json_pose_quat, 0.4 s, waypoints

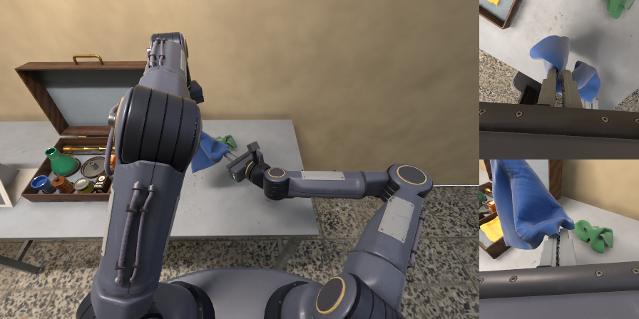R 520 40 237, 72 62 -30, 65 -76 1, 2. L 553 159 345, 0 0 -100, 51 -86 0, 8. Base. Head 0 52. Camera 49 -1 801, 62 0 -79, 0 -100 0
{"right": {"position": [0.520, 0.040, 0.237], "rotation": [0.203, -0.753, -0.285, -0.557], "gripper": 0.002}, "left": {"position": [0.553, 0.159, 0.345], "rotation": [0.000, 0.964, 0.265, -0.001], "gripper": 0.008}, "base": [0.000, 0.000, 0.000], "head": [0.000, 0.901]}

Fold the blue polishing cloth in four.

{"right": {"position": [0.513, 0.028, 0.282], "rotation": [0.177, -0.812, -0.328, -0.450], "gripper": 0.000}, "left": {"position": [0.567, 0.181, 0.303], "rotation": [0.001, 0.988, 0.152, 0.001], "gripper": 0.005}}
